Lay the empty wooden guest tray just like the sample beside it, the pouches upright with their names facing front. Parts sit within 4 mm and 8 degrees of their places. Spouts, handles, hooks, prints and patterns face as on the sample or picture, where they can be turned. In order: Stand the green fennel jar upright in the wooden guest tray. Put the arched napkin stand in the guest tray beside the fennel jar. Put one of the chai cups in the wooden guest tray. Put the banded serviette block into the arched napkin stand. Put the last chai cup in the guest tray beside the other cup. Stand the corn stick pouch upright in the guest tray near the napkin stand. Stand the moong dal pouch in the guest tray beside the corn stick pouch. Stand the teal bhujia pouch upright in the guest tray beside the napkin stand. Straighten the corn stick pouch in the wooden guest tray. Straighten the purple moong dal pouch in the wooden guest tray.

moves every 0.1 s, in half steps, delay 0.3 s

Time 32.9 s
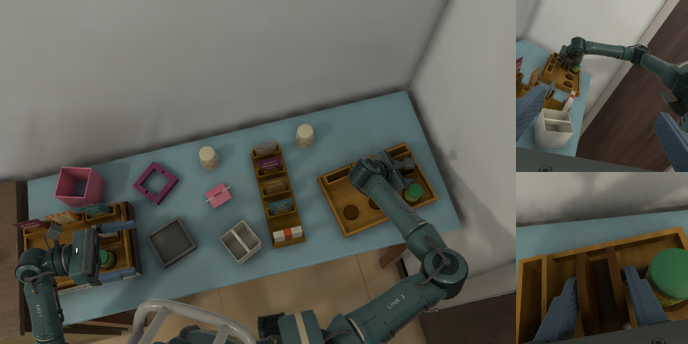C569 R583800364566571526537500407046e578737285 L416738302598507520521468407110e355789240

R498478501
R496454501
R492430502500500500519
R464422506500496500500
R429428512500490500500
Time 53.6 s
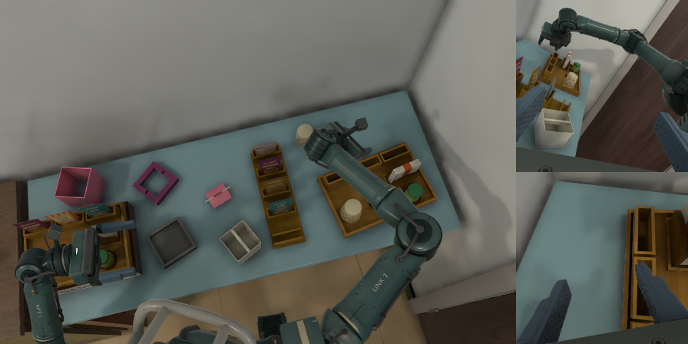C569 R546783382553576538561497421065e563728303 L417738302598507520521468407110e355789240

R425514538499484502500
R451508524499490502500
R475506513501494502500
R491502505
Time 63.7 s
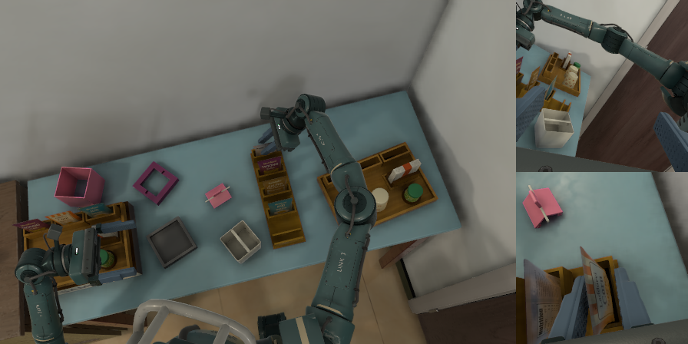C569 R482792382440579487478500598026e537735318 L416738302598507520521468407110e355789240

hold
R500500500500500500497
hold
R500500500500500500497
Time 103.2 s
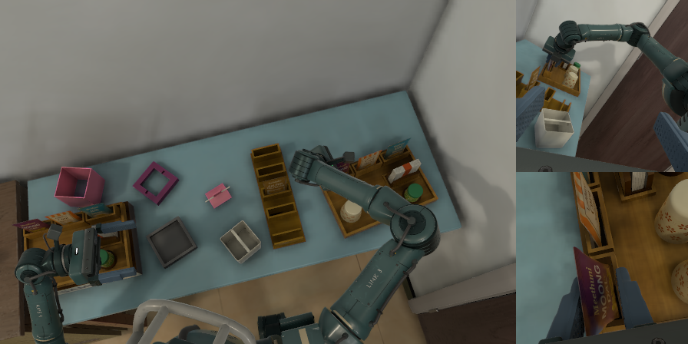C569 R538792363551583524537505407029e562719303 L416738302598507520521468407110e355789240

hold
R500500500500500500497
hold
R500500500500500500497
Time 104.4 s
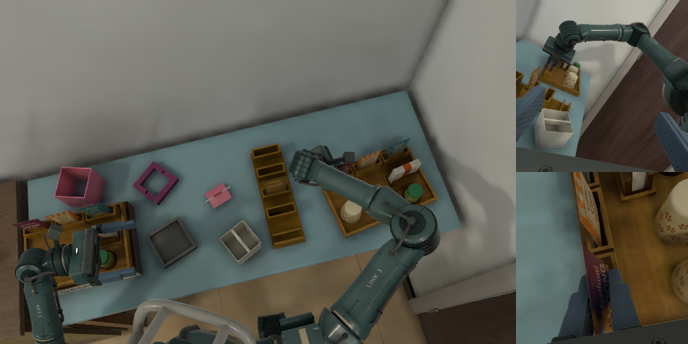C569 R538792363551583524537505407015e562720303 L416738302598507520521468407110e355789240

hold
R500500500498500501500
hold
R500502500498500499500
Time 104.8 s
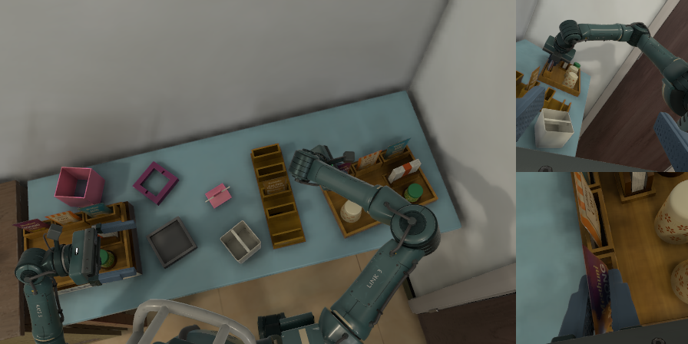C569 R538792363551583524537505407015e562719303 L416738302598507520521468407110e355789240

R500504500
hold
R500502500
R500502500
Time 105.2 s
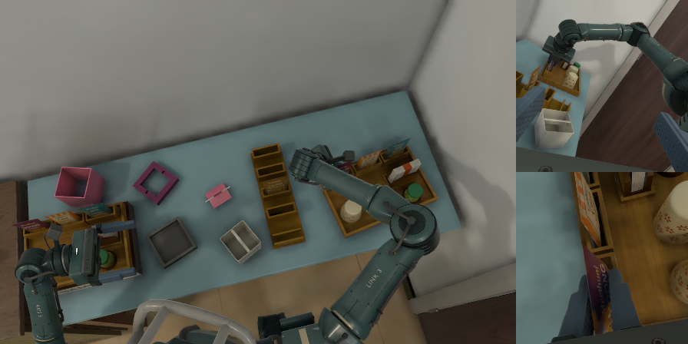C569 R538792363551583523537503407015e562719303 L416738302598507520521468407110e355789240

hold
hold
R500502500500500500515
hold
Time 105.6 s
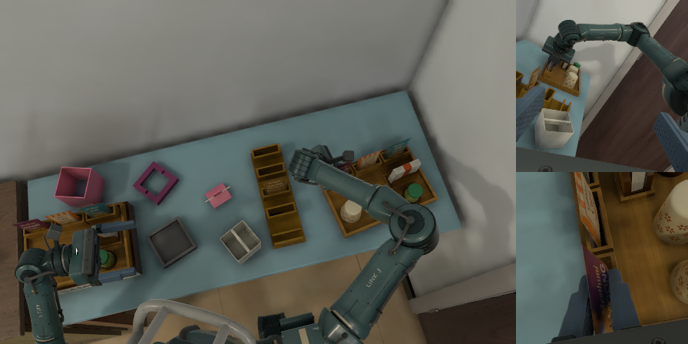C569 R538792363551583523537503407015e562720304 L416738302598507520521468407110e355789240

hold
hold
R500492500
R500482500
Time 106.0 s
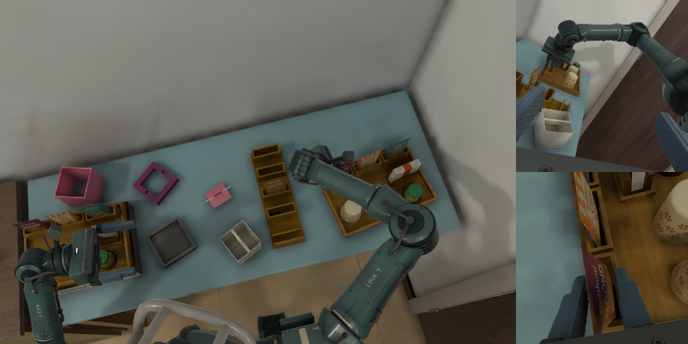C569 R538792363551583523537503407030e562720304 L416738302598507520521468407110e355789240

R500462500
R500440500
R495422497
R486412494e500466492
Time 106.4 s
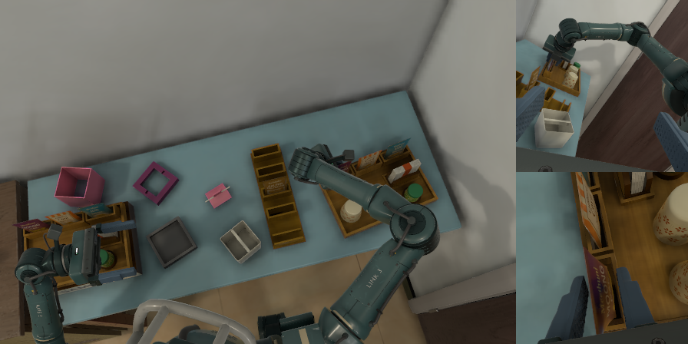C569 R538790363551583523537503407030e562719303 L416738302598507520521468407110e355789240

R474414491e495464495
R467424486e488468501
R469442486e490474501
R478462489
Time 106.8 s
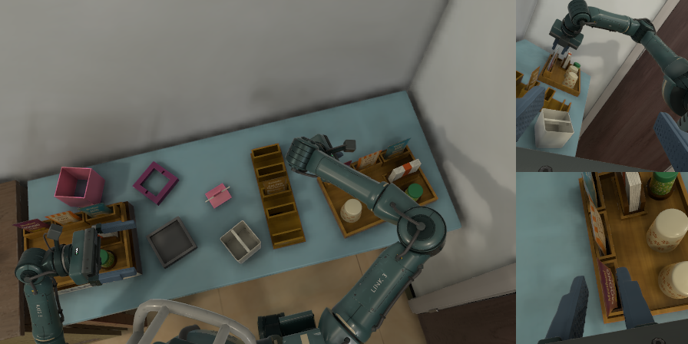C569 R536772362551583523537503407030e563714301 L416738302598507520521468407110e355789240

R488480495
R496492499
hold
hold
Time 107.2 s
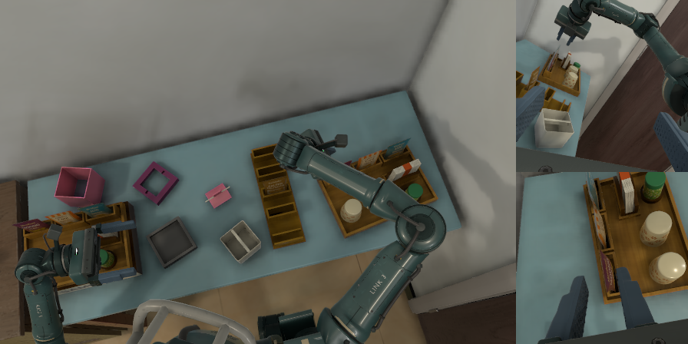C569 R530761359551583523537503407030e561708301 L416738302598507520521468407110e355789240

hold
hold
hold
hold
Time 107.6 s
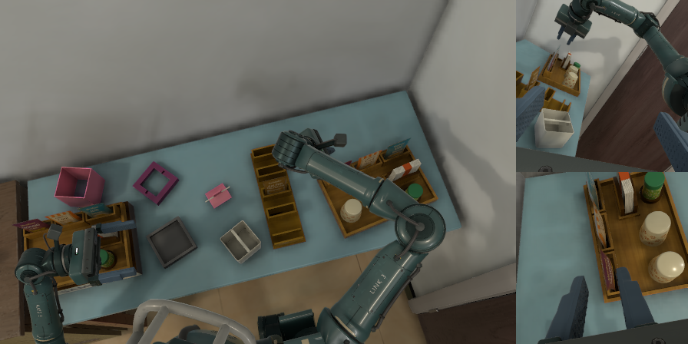C569 R530761359551583523537503407030e561708301 L416738302598507520521468407110e355789240

hold
hold
hold
hold
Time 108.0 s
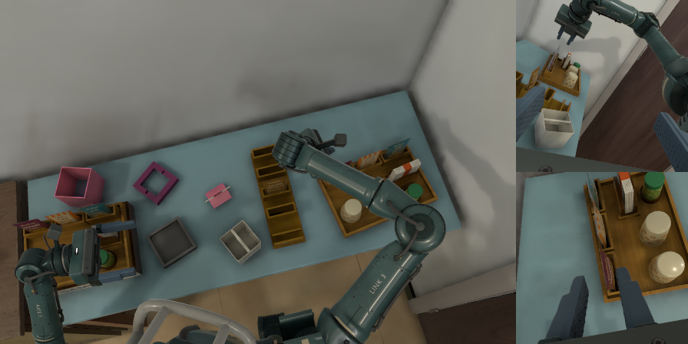C569 R530761359551583523537503407030e561708301 L416738302598507520521468407110e355789240

done
